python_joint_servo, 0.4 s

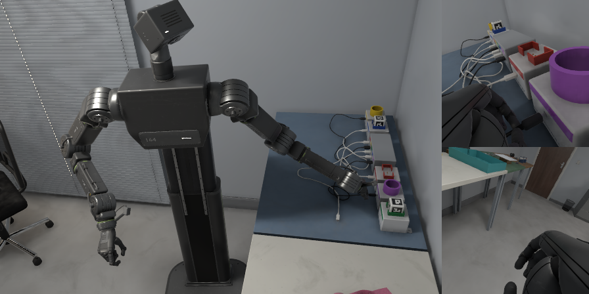R joints -31 42 -20 124 0 -41 64, 314 -196 106, 6 34 -94, 98 -17 0, 10, tips 14 23 91, 14 56 92, 5 37 62, -8 34 55, -18 33 50. L joints -28 26 52 58 -8 -62 136, -38 709 32, 7 43 -90, 99 -16 0, 0, tips 15 -31 90, 16 -44 92, 6 -37 60, -9 -33 54, -18 -33 48. Torso joints 929. Base. Camera 1147 276 1152, -81 -9 -58, -5 99 -9
right.servo_j([-0.534, 0.726, -0.341, 2.159, 0.009, -0.718, 1.124])
right.gripper.move(0.010)
right.move_thumb(0.014, 0.023, 0.091)
right.move_index(0.014, 0.056, 0.092)
right.move_middle(0.005, 0.037, 0.062)
right.move_ring(-0.008, 0.034, 0.055)
right.move_little(-0.018, 0.033, 0.050)
left.servo_j([-0.494, 0.446, 0.912, 1.009, -0.135, -1.081, 2.379])
left.gripper.move(0.000)
left.move_thumb(0.015, -0.031, 0.090)
left.move_index(0.016, -0.044, 0.092)
left.move_middle(0.006, -0.037, 0.060)
left.move_ring(-0.009, -0.033, 0.054)
left.move_little(-0.018, -0.033, 0.048)
torso.move(0.929)
base.move(0.000, 0.000, 0.000)

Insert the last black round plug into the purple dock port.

right.servo_j([-0.532, 0.723, -0.343, 2.160, 0.007, -0.721, 1.123])
right.move_little(-0.018, 0.033, 0.049)
left.servo_j([-0.472, 0.478, 0.910, 0.954, -0.132, -1.062, 2.370])
left.move_thumb(0.016, -0.045, 0.081)
left.move_index(0.019, -0.030, 0.082)
left.move_middle(0.006, -0.037, 0.056)
left.move_ring(-0.009, -0.033, 0.051)
left.move_little(-0.017, -0.033, 0.046)
